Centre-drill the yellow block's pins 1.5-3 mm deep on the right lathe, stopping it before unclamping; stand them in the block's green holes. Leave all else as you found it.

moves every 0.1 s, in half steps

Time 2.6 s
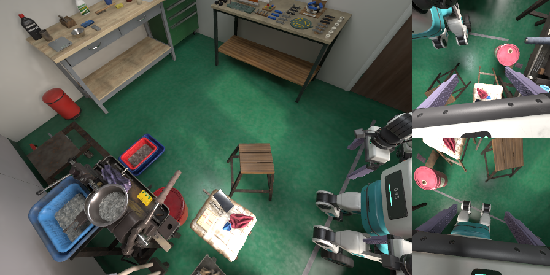C559 R639689326500600500536500593128e703644357 L623697237500600500464500407128e672655186

hold
B500500497
B500500488
B500500477
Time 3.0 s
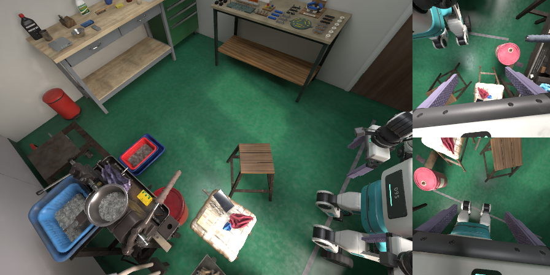C559 R640689328500600500539500592128e704644358 L622697240500600500462500408128e671655187

B500500466
L499500502 B500500455
R502500501 B500500446
L501500503 B500500439
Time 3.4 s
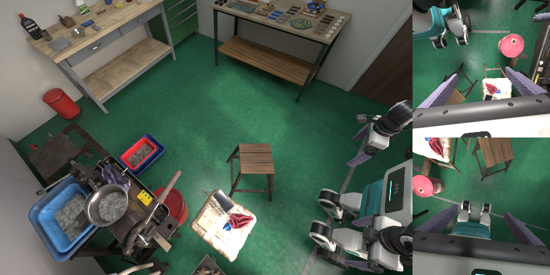C559 R647689340500600500552500586128e714644360 L616697255500600500448500414128e658655195

B500500433
B500500428
R501500503 B500500425
B500500424
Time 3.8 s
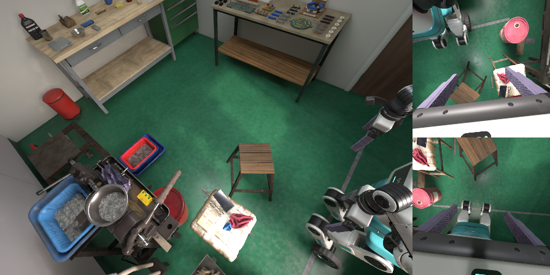C559 R661689356500600500570500572128e731644360 L612697280500600500430500428128e640655212

R500500500 B500500425
B500500428
B500500432
B500500438
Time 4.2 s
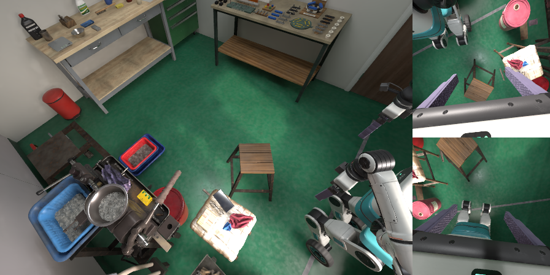C559 R678689367500600500584500555128e748644356 L614697305500600500416500445128e625655232

B500500445
B500500454
B500500465
R498500499 L498500499 B500500476
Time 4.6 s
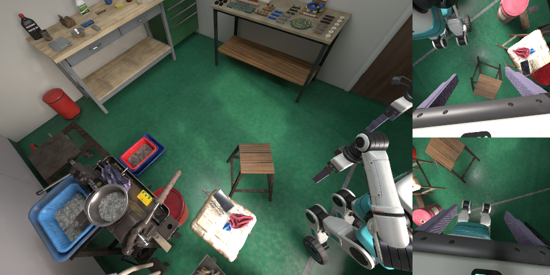C559 R690689372500600500590500543128e758644351 L618697319500600500410500457128e619655247

B500500486
R498500499 L499500497 B503500493
B512500488
B524500474
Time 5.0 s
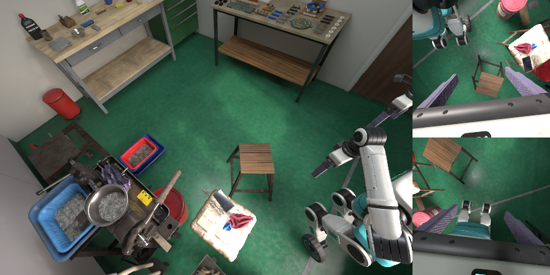C559 R692689376500600500592500539128e759644352 L618697325500600501408500461128e616655253

L498502506 B537499458
R501502506 L500502507 B548498447
B555497439
B559496434
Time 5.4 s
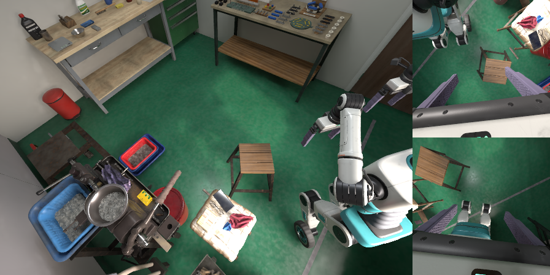C559 R700689401500600500597500523128e762644364 L618697364500600500403500477128e606655288

B559496433
B557496436
R501500498 B551497442
B543498452
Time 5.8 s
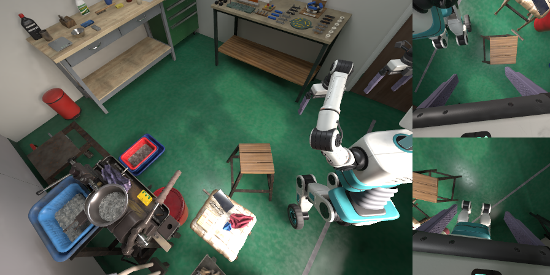C559 R713689424500600500600500506128e769644379 L626698402500600500400500494128e600655336

B532499464
B519499478
R498498496 L498498496 B508500491
B506500499
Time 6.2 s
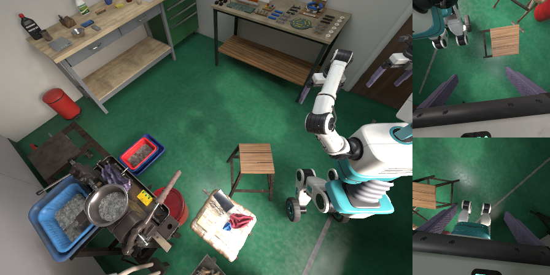C559 R720689434500600500600500498128e772644384 L632697418500600500400500502128e601655354

L498500496 B513500502
B524500501
B535500501
B544500501
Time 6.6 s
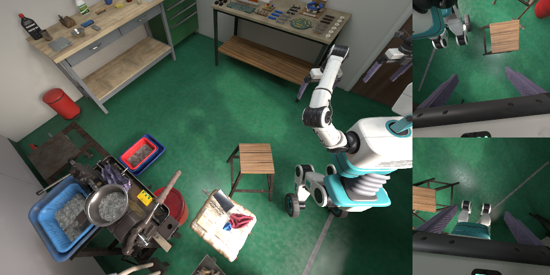C559 R720689446500600500600500499128e772644394 L632697429500600500400500501128e601655363

B551500501
B557500501
B561500501
B564500501
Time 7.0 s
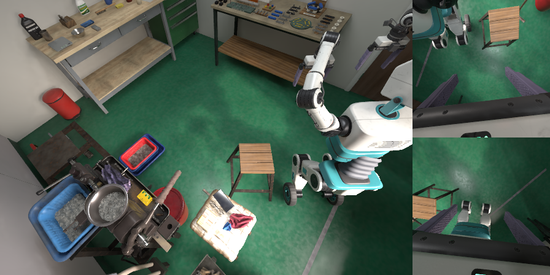C559 R720689472500600500600500499128e772644419 L632697455500600500400500501128e601655388

B566500501
B566500501
B564500501
B561500501
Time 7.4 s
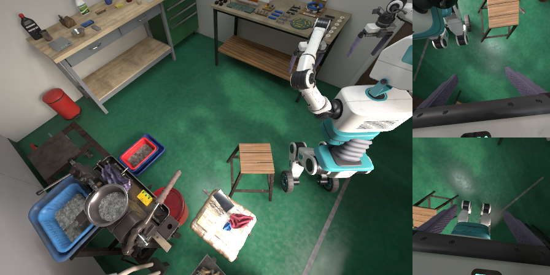C559 R720689501500600500600500499128e773644449 L632697484500600500400500501128e601655417

B557500501
B551500501
B545501501
B537501501
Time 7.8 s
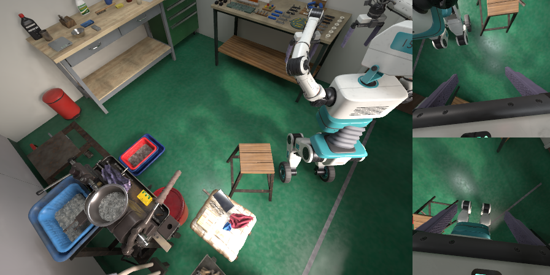C559 R720689524500600500600500500128e772644473 L631697506500600500400500500128e601655440

B528500501
B518499500
B508500500
B503500501
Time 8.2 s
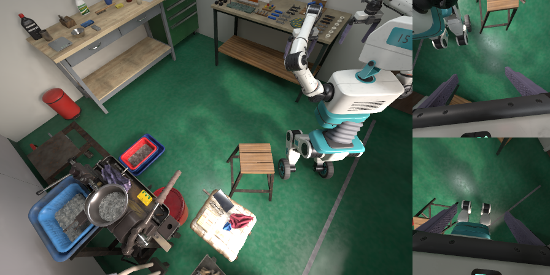C559 R720689531500600500600500500128e772644482 L632697513500600500400500500128e602655449

B503500504
B507500508
B511500512
B515500516
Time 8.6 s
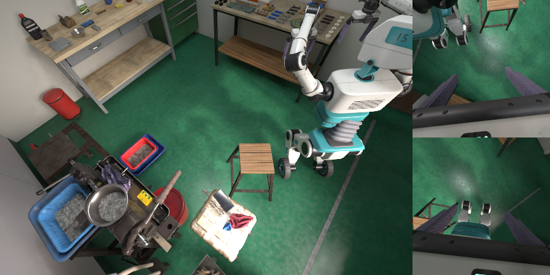C559 R717689534500600500600500503128e771644486 L629697514500600500400500497128e601655449

B519500519
B522501522
R499500502 L499500502 B525501526
R497500501 B528501530
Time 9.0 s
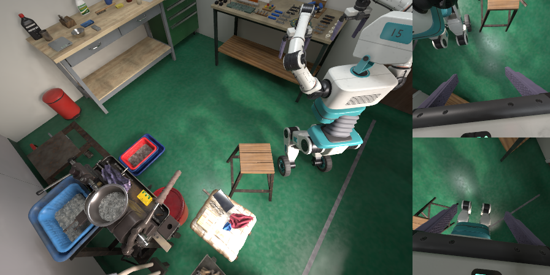C559 R710689543500600500600500509128e767644499 L624697518500600500400500491128e600655451

B531501533
B534501536
B537501540
B540502543
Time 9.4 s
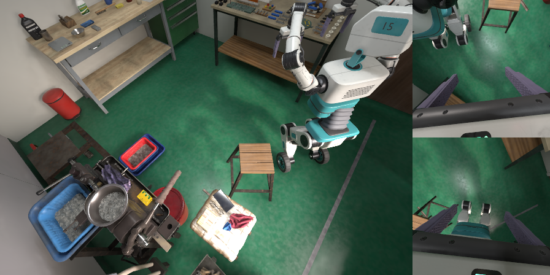C559 R696689559500600500598500522128e759644520 L614697523500600500402500478128e599655453

B543502546
B546502549
B549502552
L498500499 B551502555
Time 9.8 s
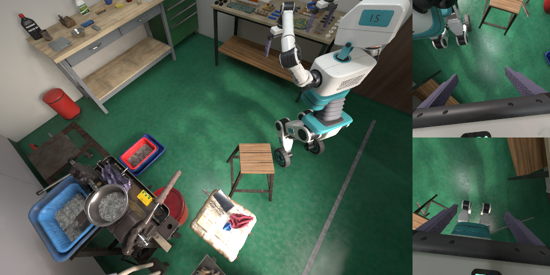C559 R675689576500600500593500537128e744644547 L600697528500600500407500463128e596655457

B553503557
R498500499 B556503559
B558503562
B560504565
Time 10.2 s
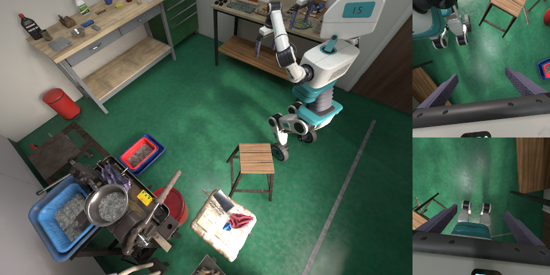C559 R651689590500600500586500552128e721644576 L585697530500600500414500448128e592656460

B562504566
B564504568
B566504570
B568505572
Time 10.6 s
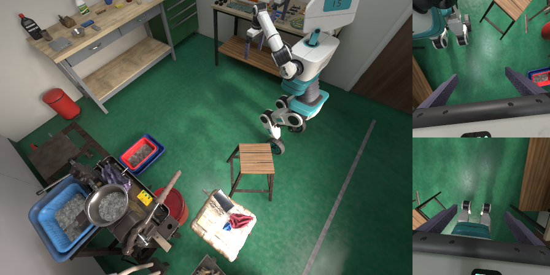C559 R612689604500600500571500571128e689644604 L562697529500600500429500429128e587656462

B569505573
B570505575
B570505576
B571505577
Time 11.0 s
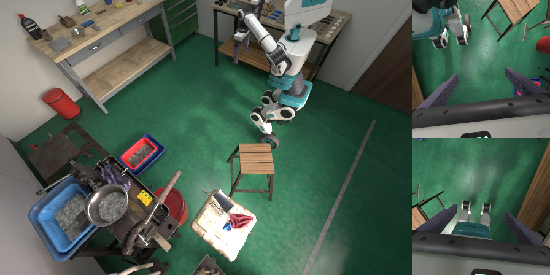C559 R572689607500600500552500585128e647644625 L541697523500600500448500415128e581656464

B572505577
B573505578
B574505579
B574505579
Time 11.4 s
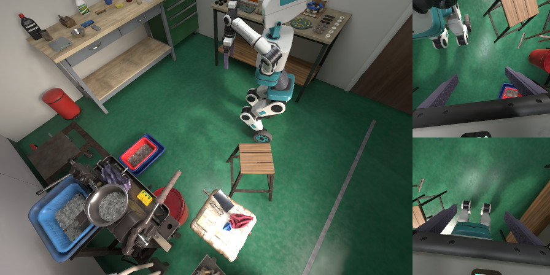C559 R531689601500600500530500595128e599644636 L522697512500600500470500405128e575656464

B574506579
B574506579
B574505578
B573505578
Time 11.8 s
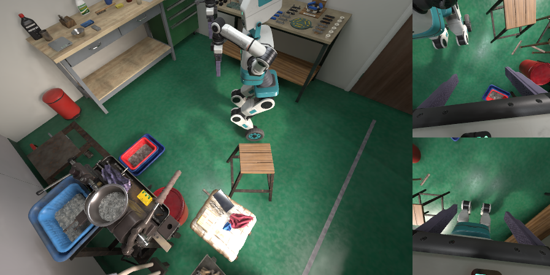C559 R492689585500600500506500600128e550644636 L505697496500600500494500400128e568656463

B572505578
B572505577
B571505576
B570505575
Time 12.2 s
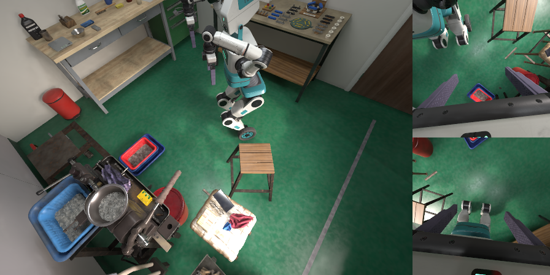C559 R463689564500600500485500599128e503644623 L494697479500600500516500401128e563656460

B569505573
B567504572
B566504570
L502500501 B564504569
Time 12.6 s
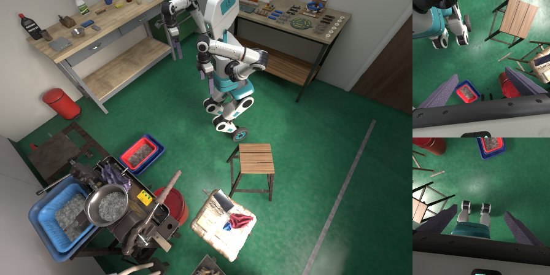C559 R435689531500600500460500592128e463644602 L487697457500600500540500408128e558656456

B563504567
B561504565
B558504562
B556503560
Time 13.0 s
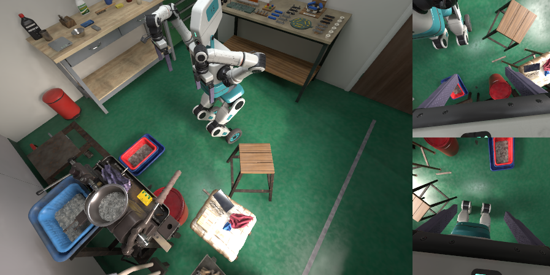C559 R420689501500600500443500582128e432644575 L485697439500600500557500418128e555656452

B554502558
B552502555
B549503552
B546503550
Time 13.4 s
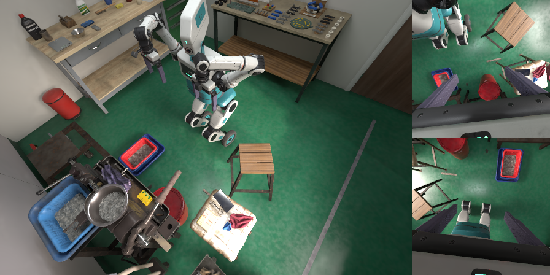C559 R411689473500600500430500571128e410644548 L486697423500600500571500429128e553656448

B544502547
B541501543
B538501540
L500500500 B534501537
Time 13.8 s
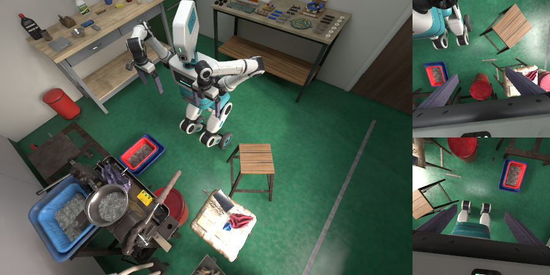C559 R408689453500600500422500562128e397644524 L488697412500600500578500438128e551656444

B531501534
B529501531
R499500502 B526501527
B522500523
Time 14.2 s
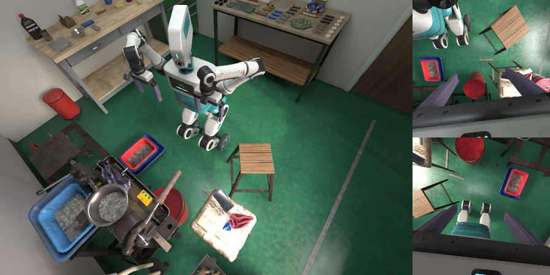C559 R407689436500600500416500554128e389644506 L491697404500600500584500446128e551655441

B518500520
B515500516
L500500500 B512500512
B508500509
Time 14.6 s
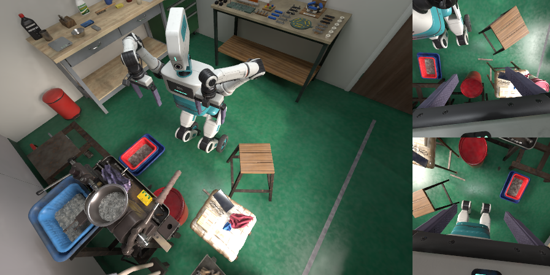C559 R408689428500600500413500550128e386644496 L493697399500600500587500450128e551655440

B504500505
hold
hold
hold
hold
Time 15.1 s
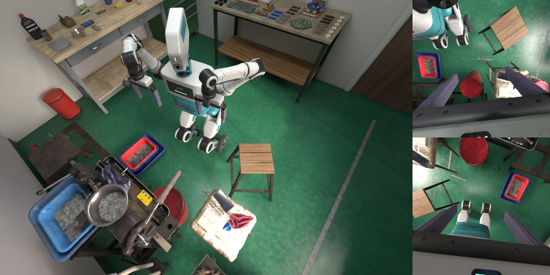C559 R408689427500600500413500549128e385644495 L493697399500600500587500451128e551655440

R496520488498514492460e469510496 L504518498500500507460
R491542477496530481460e436522490 L508538496497500515460
R492558466496542471460e424528494 L507552493495500521460
R494566462496550466500e421534499 L506556492495498525500
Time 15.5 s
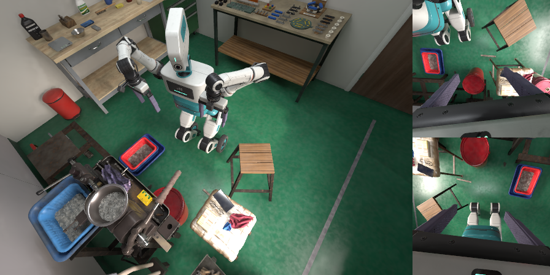C559 R406697422513599497425512565127e374648493 L494705398490599498587508451109e559663439

R500568461499552463460e422538500 L500554490494498527460
R505566460500552461460e435534506 L492550487494500527472
R512562462500552461460 L484546484492500526500
R515558464503552461460 L478540483490500525500
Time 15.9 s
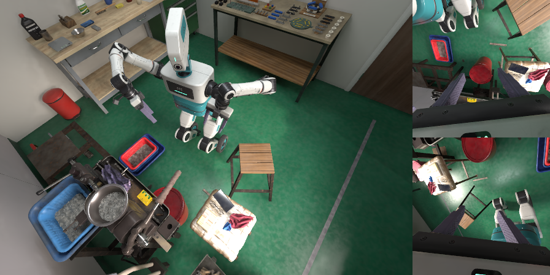C559 R408712413538592486463529589088e360656494 L493716395469595492584524451080e572684436

R516552465505550460460 L470534480490500525500
R516548465507550461460e467524506 L461528476490502525500
R519544465508550460466e471522507 L447520471490504525500
R518538466508550460500 L438514470491504523500
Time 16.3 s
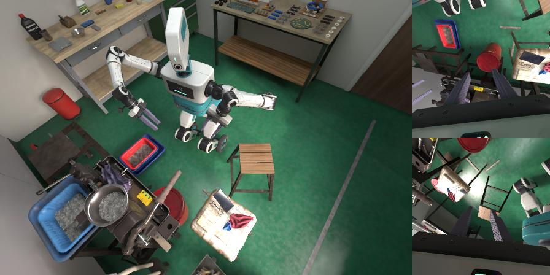C559 R411722406554580474504528596048e351662495 L485722390453587487578534448060e574705426

R514534469510546461500 L435504470494502520500
R515530471510544464500 L435496470496502517500
R513528470510544464500 L432488468498504513500
R513526467513546460500 L428484468502506511500
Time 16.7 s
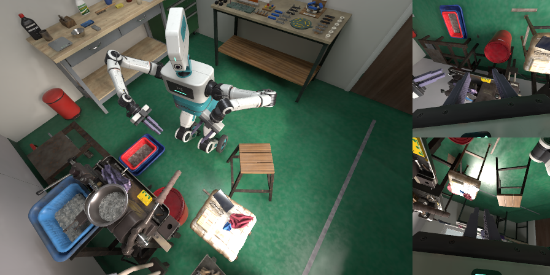C559 R415730400564565459544513589014e346668495 L471723384441579485571543445060e572693428

R510526468514546459500 L427480469504506508500
R506524470514546459500 L428476470507506505500
R503522471514546459500 L441476477508504503500
R502520472515546457500 L455482484506504502500
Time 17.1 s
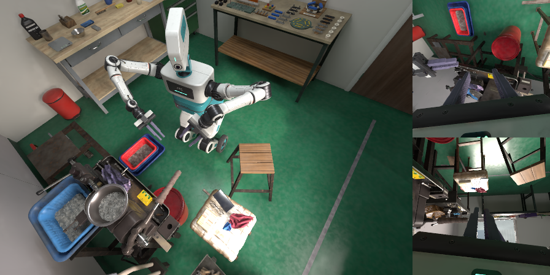C559 R417736392564548440575481564014e341676494 L454718376437577492567549444060e560676422

R500518476513546456500 L475488490
R494518477513546456500
R493516478512544455500e466590494
R492516480512542455500e468606493
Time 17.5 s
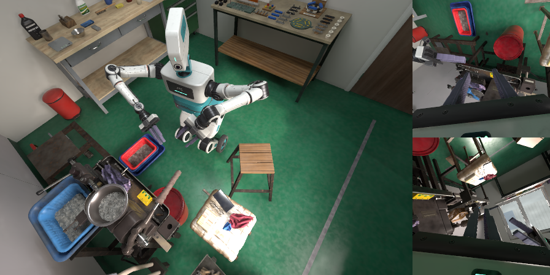C559 R417740386554535423579448532014e334691492 L451716375436577493566550444060e556673421

R486516481510542454500e475614495
R485512483508542452500
R486508488508542450500
R485508490506540448500
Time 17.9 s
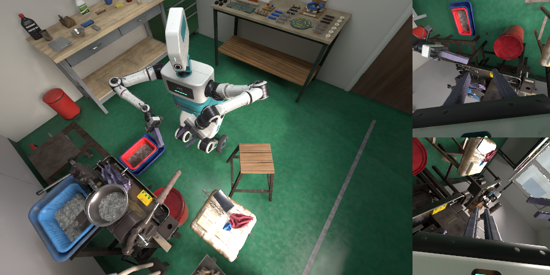C559 R414743383540526412563423506014e330715490 L451716375436577493566550444060e557673421

R486508493504538447500
R489506495502538448500
R489504498500536447500
R488504499500534444500e535578485
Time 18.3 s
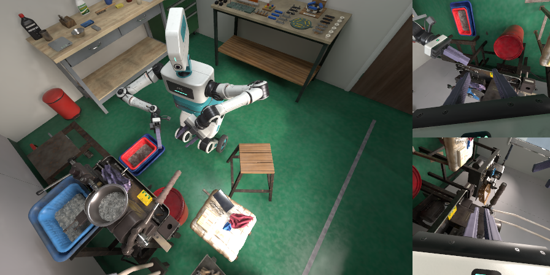C559 R411744382519515403521403489014e335736488 L451716375436577493566550444060e557673421

R489504502498534446500
R491504503497532444500
R489504505495532443500
R488506507495532443500
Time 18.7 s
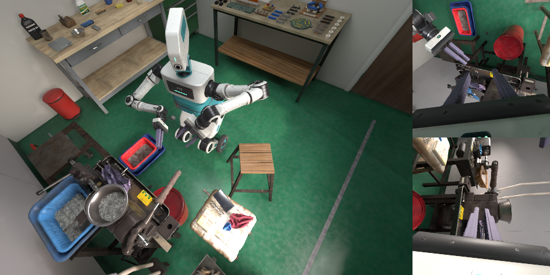C559 R408745383499510400475404491014e344753486 L451716375436577493566550444060e556674421

R490510508492530444500e556564492
R490512510492530444500
R489514512492530444500
R490518515492530444500
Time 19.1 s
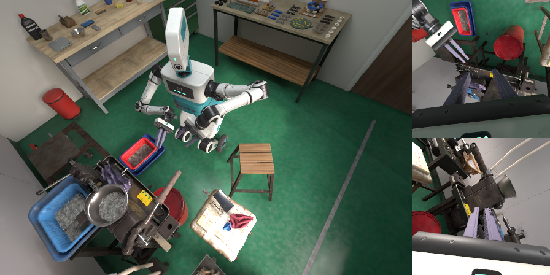C559 R406748385480510403435424506014e357767485 L451716375436577493566550444060e556674421

R489522517492532444500
R489526519492534444500e569544501
R491532520494534445500
R491536523493534447500
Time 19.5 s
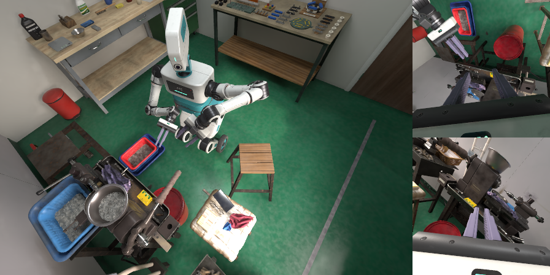C559 R403754389462518409413459529014e373777486 L451716375436577493566550444060e556673421

R492538526493536449500
R495542528495536451500
R498538525495530458500e556518507
R499528519496522471500
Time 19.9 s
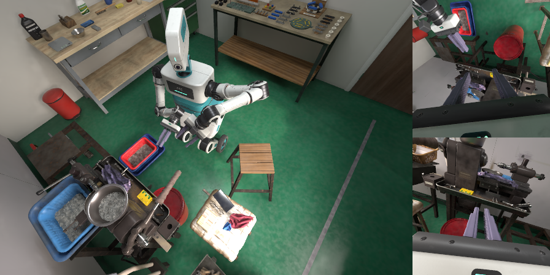C559 R402762395448531420415494553014e388783488 L451716375436577493566550444060e556674421

R500516510499514484500
hold
hold
R500500500
hold
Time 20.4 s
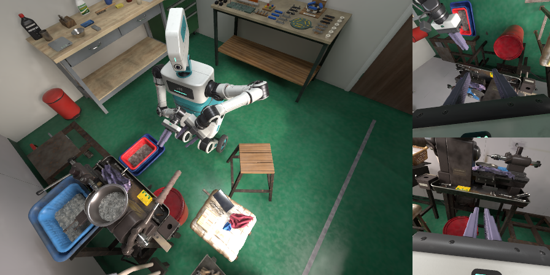C559 R402764396445534423419500558014e392784488 L451716375436577493566550444060e556674421

L504498498
L511498495499496502500
L516496491501494503500
L522494489501494503500e514504512
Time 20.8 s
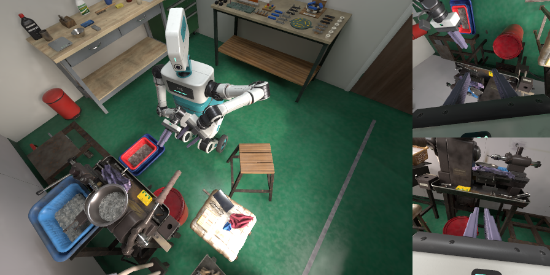C559 R402764396446534423418500558014e392784488 L454716374435576491567551445060e558675422

L527492485499492502500e516504516
L532490485501490503500e520512516
L538492483499490504500e524516519
L541492482499490504500e526520518
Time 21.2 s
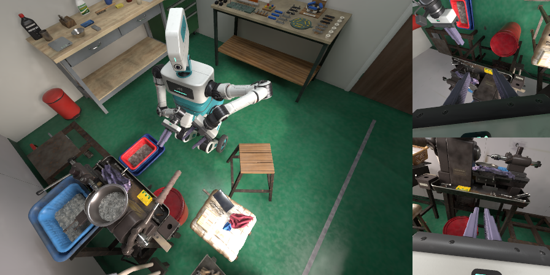C559 R402764396446534423418500558014e391784488 L462714370434574486569552450060e563677425

L541492482501488506500e526524518
L543494483503488507500e526528518
L543496486503488507500e528532516
L541500487504488508500e526536515
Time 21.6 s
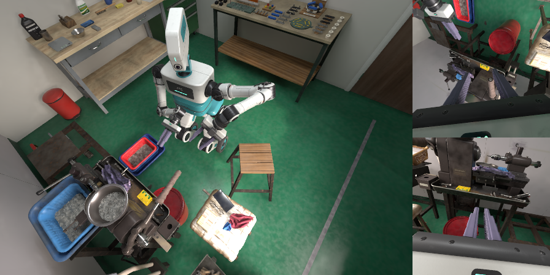C559 R402764396446534423418500558014e391784488 L471712367431570481570558458060e569684429

L537502489504490508500e524540511
L533504491504492508500e522544507
L526506494505494511500
L519510496506496509500
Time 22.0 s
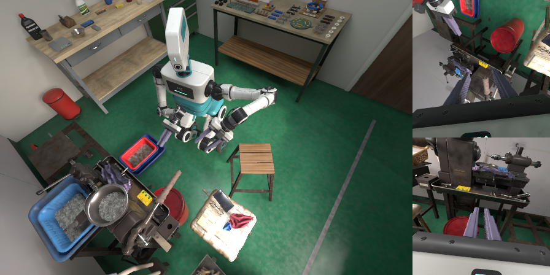C559 R402764396446534423418500558014e391784488 L477713365427566480568564463060e574695431

L511512498506498509500e507544493
L502512501506500509500e505552486
L493514503505502506500e499550480
L487512505505504503500e494540477
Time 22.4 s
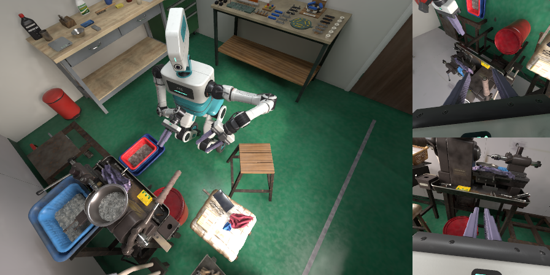C559 R402765396446534423418500558014e391784488 L478716365423561483563570466060e575705428

L478510507505506503500e490536472
L473510508505508503500e485534468
L469508510503508502500e482528466
L463504511501510498500e479522466
